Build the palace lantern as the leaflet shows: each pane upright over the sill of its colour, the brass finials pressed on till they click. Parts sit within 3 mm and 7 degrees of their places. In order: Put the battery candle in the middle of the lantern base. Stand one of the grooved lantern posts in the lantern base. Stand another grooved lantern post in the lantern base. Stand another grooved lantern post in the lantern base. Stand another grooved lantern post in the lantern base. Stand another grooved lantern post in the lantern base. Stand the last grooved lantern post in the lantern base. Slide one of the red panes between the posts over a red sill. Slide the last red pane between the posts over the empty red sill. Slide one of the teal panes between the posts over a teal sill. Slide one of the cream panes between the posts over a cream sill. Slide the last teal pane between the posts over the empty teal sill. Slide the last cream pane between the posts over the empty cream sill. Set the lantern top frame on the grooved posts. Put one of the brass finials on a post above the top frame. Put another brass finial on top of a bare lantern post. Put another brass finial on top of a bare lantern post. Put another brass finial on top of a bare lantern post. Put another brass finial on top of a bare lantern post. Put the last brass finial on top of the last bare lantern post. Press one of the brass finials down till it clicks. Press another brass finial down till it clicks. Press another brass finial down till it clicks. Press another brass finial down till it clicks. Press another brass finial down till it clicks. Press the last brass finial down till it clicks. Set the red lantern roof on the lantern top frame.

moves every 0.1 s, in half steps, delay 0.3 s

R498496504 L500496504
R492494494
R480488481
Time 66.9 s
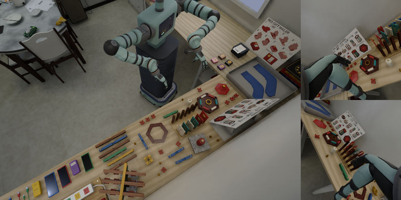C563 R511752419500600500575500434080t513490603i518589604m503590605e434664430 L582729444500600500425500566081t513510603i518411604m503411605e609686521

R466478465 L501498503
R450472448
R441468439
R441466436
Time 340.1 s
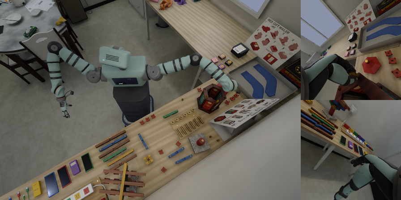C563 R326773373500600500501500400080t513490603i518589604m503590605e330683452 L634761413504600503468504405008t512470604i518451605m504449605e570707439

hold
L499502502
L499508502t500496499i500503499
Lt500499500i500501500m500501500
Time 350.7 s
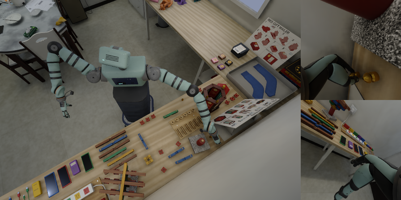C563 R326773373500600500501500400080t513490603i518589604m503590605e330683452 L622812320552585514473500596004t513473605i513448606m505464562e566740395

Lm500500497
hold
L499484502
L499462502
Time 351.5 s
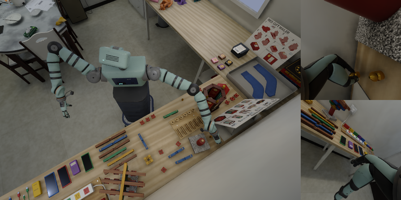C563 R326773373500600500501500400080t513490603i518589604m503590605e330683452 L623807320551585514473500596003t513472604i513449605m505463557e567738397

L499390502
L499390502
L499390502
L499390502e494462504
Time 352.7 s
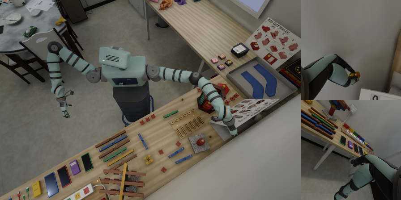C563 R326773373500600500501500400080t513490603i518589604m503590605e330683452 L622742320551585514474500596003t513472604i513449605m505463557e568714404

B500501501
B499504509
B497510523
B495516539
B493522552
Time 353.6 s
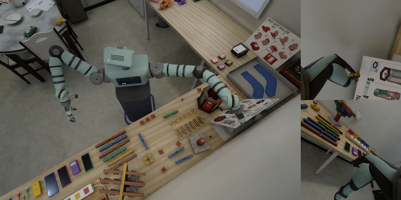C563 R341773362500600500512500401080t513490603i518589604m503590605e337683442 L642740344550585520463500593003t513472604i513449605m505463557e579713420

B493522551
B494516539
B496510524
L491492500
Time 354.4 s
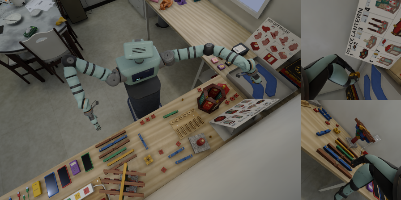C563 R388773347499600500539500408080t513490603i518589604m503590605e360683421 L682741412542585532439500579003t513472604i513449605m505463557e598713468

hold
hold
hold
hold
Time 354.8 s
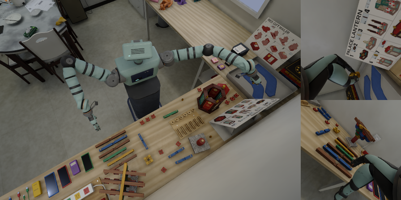C563 R387773346500600500539500408080t513490603i518589604m503590605e360683422 L681741411542585533439500579003t513472604i513449605m505463557e598713467

L472496502500498500500
L443494502500494500500
L419494506498492499500
L399496505498490499500
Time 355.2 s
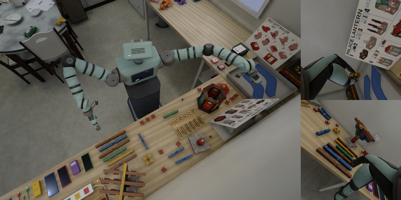C563 R387773346500600500539500408080t513490603i518589604m503590605e360683422 L680741411542585533439500579003t513472604i513449605m505463557e598713469

L391498503500488500500
L391502503500488500500
L393508504499488502500
L393512504499488502500
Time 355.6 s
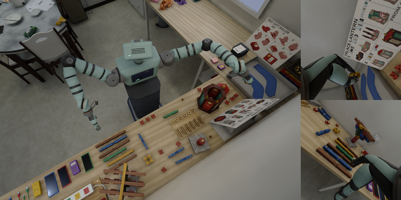C563 R387773347500600500539500408080t513490603i518589604m503590605e360683422 L664741412541585534434501576003t513472604i513449605m505463557e596710479

L393516504499488502500
L394520504499488502500
L395526503502488501500
L397530504502488501500
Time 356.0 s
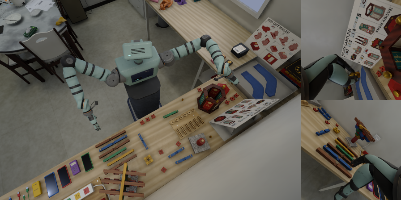C563 R387773346500600500539500408080t513490603i518589604m503590605e360683421 L641743412539584537428502570003t513472604i513449605m505463557e594709485

L397532504499488502500
L402534504499488502500
L420530502500490500500
L443522502500492500500
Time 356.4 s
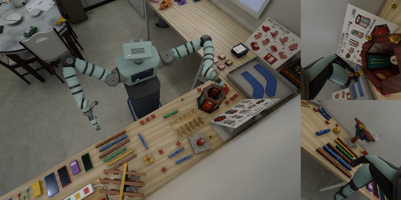C563 R387773346500600500539500408080t513490603i518589604m503590605e360683421 L618749413536584540422503563003t513472604i513449605m505463557e595709484

L470512502
L489502503t500496499m500500499
Li500504499
hold
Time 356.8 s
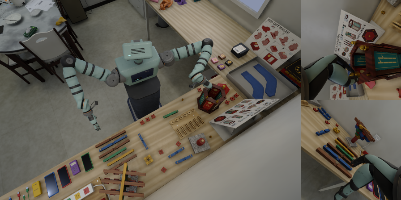C563 R387773346500600500539500408080t513490603i518589604m503590605e360683421 L600756413533585542418504557003t513472604i513449605m505463557e597710476

Lm500500501
hold
hold
hold
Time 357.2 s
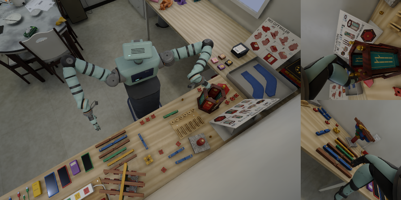C563 R387773346500600500539500408080t513490603i518589604m503590605e360683421 L599756413532585542418503557003t513472604i513449605m505463556e597710476

L500508500
L498520499
L497520501e501498494
L499516502
hold
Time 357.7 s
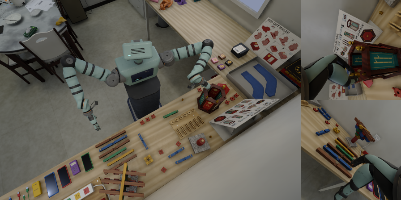C563 R387773346500600500539500408080t513490603i518589604m503590605e360683421 L599758413532585542418503557003t513472604i513449605m505463557e597711475

L499500502
hold
hold
hold
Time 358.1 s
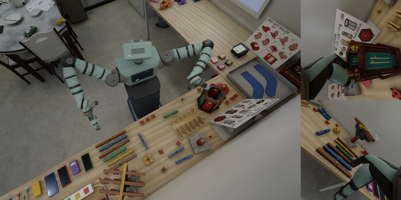C563 R387773346500600500539500408080t513490603i518589604m503590605e360683422 L599761413532585542418503557003t513472604i513449605m505463557e597711474

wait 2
L499504502
L499510502t500497499i501503499
Lt500499500i500501500
Lt500501500i500499500
Li500499500
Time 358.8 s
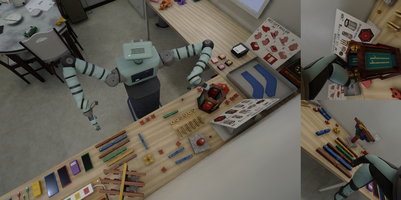C563 R387773346500600500539500408080t513490603i518589604m503590605e360683421 L599762413532585542418503557003t513472604i513449605m505463557e597711474

Lt501502500i500498500
Lt501503500i500497500
Lt501504500i500496500
Lt500503500
Lm500500502
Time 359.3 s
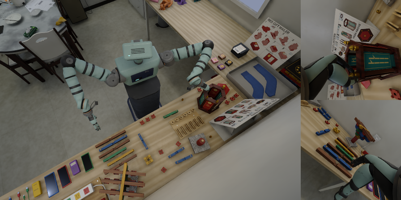C563 R387773346500600500539500408080t513490603i518589604m503590605e360683421 L599763413532585542418503557006t513473604i513447605m505463557e597711474

Lm500501503
Lm500501503
Lt499501500m500500502
Lm500500502
hold
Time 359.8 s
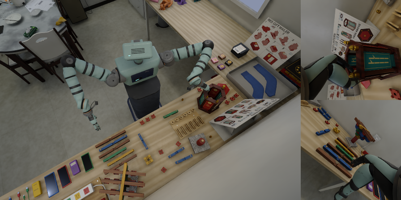C563 R387773346500600500539500408080t513490603i518589604m503590605e360683421 L599763413532585542418503557011t513477604i513443605m505464559e597711474

Lm500499502
L499496502
L499484502
L499470502
L499464502498500499500
L499466502
L501478503
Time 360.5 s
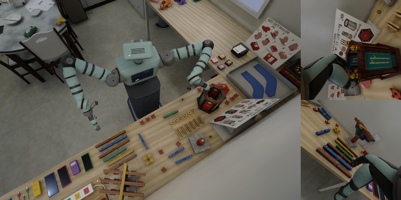C563 R387773346500600500539500408080t513490603i518589604m503590605e360683421 L599761413532585542418503557012t512478604i513443605m505463563e597711474

hold
hold
L499498502
hold
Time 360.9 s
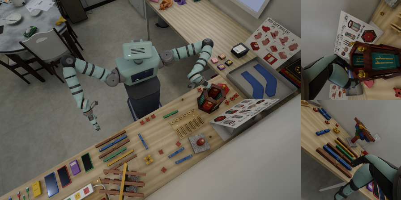C563 R387773346500600500539500408080t513490603i518589604m503590605e360683421 L599755413533585542418504557012t512478604i513443605m505463563e597709475

Lt500504501i500495501m500500503
Lt500513502i500485502m499499516
Lt500524501i501477501m498482535
Lt500527498i502475497m497454537
Lt500521497i505482497m499454525
Lm500467508
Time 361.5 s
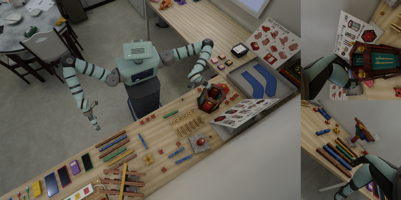C563 R387773346500600500539500408080t513490603i518589604m503590605e360683421 L599755413533585542418504557019t512482605i513437607m505464568e597709475

Lm501483500
hold
hold
L503482481496500503500t500498501i500503501m500503500
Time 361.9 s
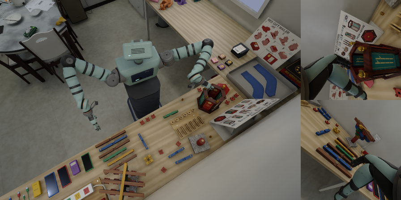C563 R387773346500600500539500408080t513490603i518589604m503590605e360683421 L599755413533585542418504557081t512509604i517413605m503418606e597709475

L505468455493502505500t500492501i500509501m500509500
L509468426492502507500t500489501i500512500m500512500
L512474405491502509500t501488501m500512500
L512478396488504510500i500504498m500512500
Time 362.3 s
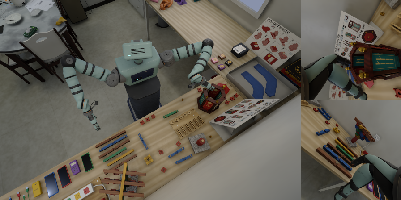C563 R387773346500600500539500408080t513490603i518589604m503590605e360683421 L599754411532586541418503557081t512510603i518413605m504411605e597709474

L513482395487504509500t500494499i500506499m500512500
L513488395487502507500t500497498i500511500m500512500
L513494395487504507500t500493499i500512500m500511500
L513502395487504507500t500490500i500507500m500505500
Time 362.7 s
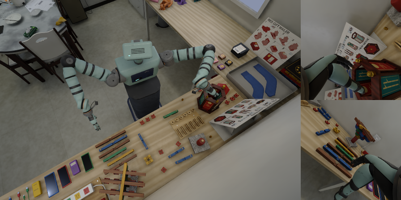C563 R387773346500600500539500408080t513490603i518589604m503590605e360683421 L602749391526590535418501558059t513497606i518425605m504426605e597710460

L513508395487504507500t500488500i500505500m500503500
L513512395487504509500t500498500i500502500m500502500
L514518397487502509500t500496499i500506499m500504499
L512532405486502506500t500497500i500502500m500501500
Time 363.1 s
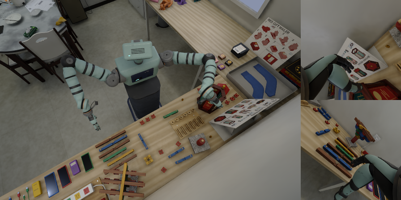C563 R387773346500600500539500408080t513490603i518589604m503590605e360683422 L605748367520594527419500559039t513490605i518437605m504439605e595714441

L511550418486504506500t500497500m500501500
L509576442487504509500t500493499i500503499m500501499
L507596463487504509500t499500500i500499500m500499500
L507604477486504506500t499500500
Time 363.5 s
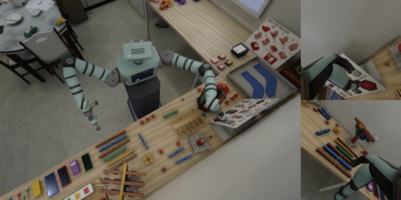C563 R387773346500600500539500408080t513490603i518589604m503590605e360683422 L607753343513597519420499560029t513483604i518442605m504442605e587721424

L505608482487502507500t500501501
L505608482487502509500
L504604484487504509500e489550490
L502586487490502506500
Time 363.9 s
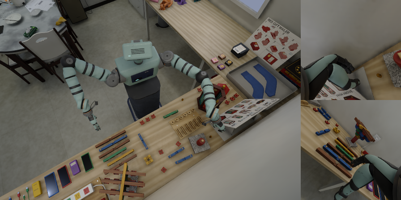C563 R387773346500600500539500408080t513490603i518589604m503590605e360683422 L609773332507599510422500562027t513481604i518441605m504441605e584732418

L501562494493502505500
L501532498
L501508503497500501500
hold
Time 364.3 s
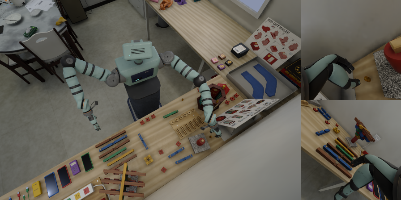C563 R387773346500600500539500408080t513490603i518589604m503590605e360683422 L609795328501600502423499563028t513481605i518440605m504441605e582743416

hold
hold
hold
hold
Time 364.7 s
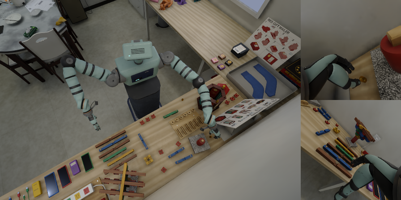C563 R387773346500600500539500408080t513490603i518589604m503590605e360683422 L610800327500600500423500564028t513481605i518440605m504441605e581745416

hold
L500496504
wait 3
Le496492494
Le497476492
L499496502e497466489
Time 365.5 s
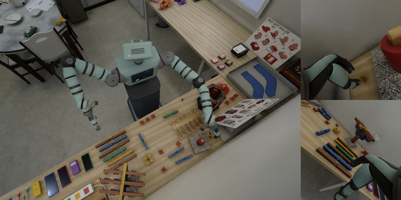C563 R387773346500600500539500408080t513490603i518589604m503590605e360683422 L610800328500600500423500564028t513481605i518440605m504441605e581745416

Le493466487
Le491466487
Le488466485
Le486470484
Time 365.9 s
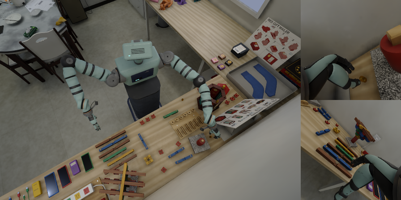C563 R387773346500600500539500408080t513490603i518589604m503590605e360683422 L610800328500600500423500564028t513481605i518440605m504441605e581740415

Le484472483
Le482474482
hold
hold
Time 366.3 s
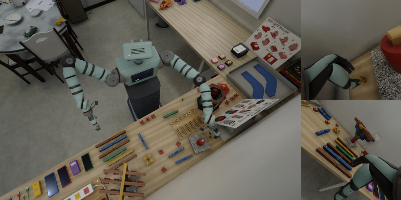C563 R387773346500600500539500408080t513490603i518589604m503590605e360683422 L610800327500600500423500564028t513481605i518440605m504441605e579731412

hold
hold
hold
hold
L500512504
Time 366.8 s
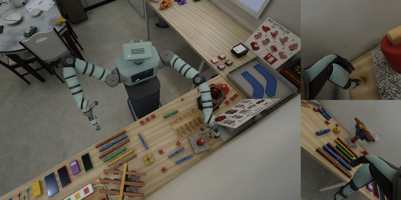C563 R387773346500600500539500408080t513490603i518589604m503590605e360683422 L610800328500600500423500564028t513481605i518440605m504441605e578728411

L500528504
L500538504
L500540504
L498532504
L500522504
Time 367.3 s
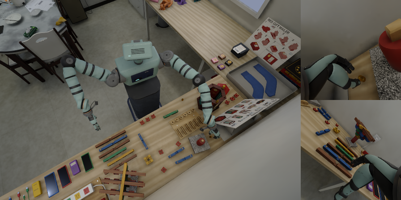C563 R387773346500600500539500408080t513490603i518589604m503590605e360683422 L610803328500600500423500564028t513481605i518440605m504441605e577731411

hold
L499500502
hold
Lt500493499i500504500m500505500
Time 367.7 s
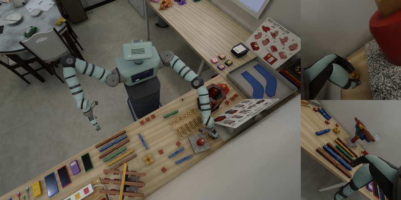C563 R387773346500600500539500408080t513490603i518589604m503590605e360683422 L610811328500600500423500564028t513481605i518440605m504441605e576736409

hold
Lt500494500i500504500m500505500
L500496504t500497500i500504500m500505500
Lt500497500i500504500m500505500
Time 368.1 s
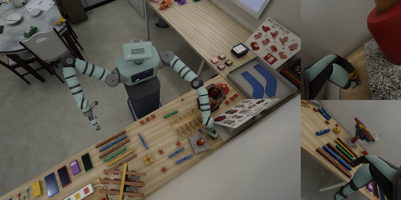C563 R387773346500600500539500408080t513490603i518589604m503590605e360683422 L610812328500600500423500564023t513478605i518442605m504443605e575737409

Lt500496500i500505500m500505500
Lt500496500i500505500m500505500
Lt499500500i500505500m500505500
Lt500497499i500501499m500501499
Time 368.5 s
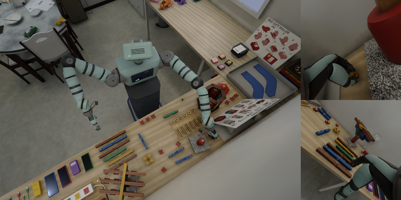C563 R387773346500600500539500408080t513490603i518589604m503590605e360683422 L610812328500600500423500564014t513473604i518446605m504448605e576737409

Lt500493498i500502499
hold
Li500503499m500502499
Li499504499m500503499
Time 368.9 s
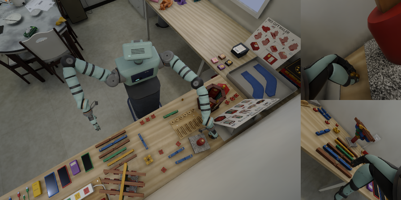C563 R387773346500600500539500408080t513490603i518589604m503590605e360683422 L610811328500600500423500564010t513473605i518450606m504452606e576737409

hold
hold
L498476504
L499450502e504464502
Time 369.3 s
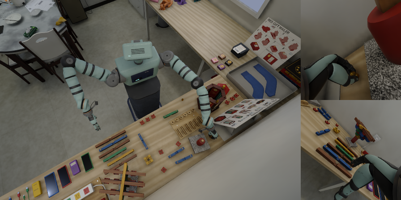C563 R387773346500600500539500408080t513490603i518589604m503590605e360683422 L610811328500600500423500564009t513471604i518449605m504451605e576737409

L498424504
L500402504
L498394504
L498392504
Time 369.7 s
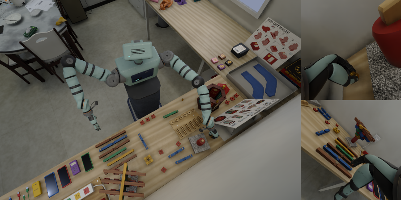C563 R387773346500600500539500408080t513490603i518589604m503590605e360683422 L610807328500600500423500564009t513471604i517449605m504451605e576732410

L501392503
L499392502e493452505
L499392502
L499392502
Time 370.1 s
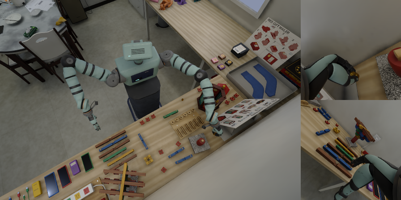C563 R387773346500600500539500408080t513490603i518589604m503590605e360683422 L610784328500600500423500564008t513471604i517449605m504451605e579719414

L500396504
L501400503
L501420503
L498442504
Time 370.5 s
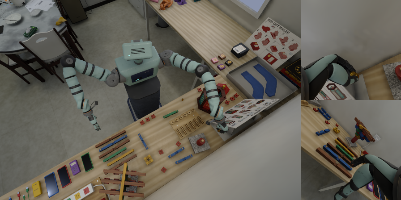C563 R387773346500600500539500408080t513490603i518589604m503590605e360683422 L610758328500600500423500564008t513471604i517449605m504451605e578707417

L498468504
L501490503
hold
hold
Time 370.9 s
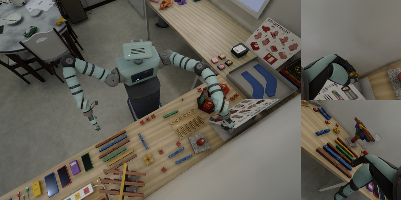C563 R387773346500600500539500408080t513490603i518589604m503590605e360683422 L610743328499600500423500564008t513471604i517449605m504451605e576703416

B500501501
B498509505
B495522512
L508498511500500500500 B492536520
